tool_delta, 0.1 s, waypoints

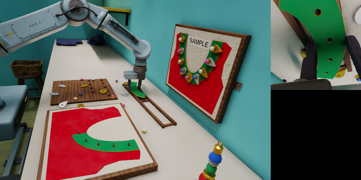R 44 355 827, 0 100 2, -96 0 -27, 42. Base. Camera 385, 3 41 91, 100 -8 0

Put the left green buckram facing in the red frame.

R503502487500500499490
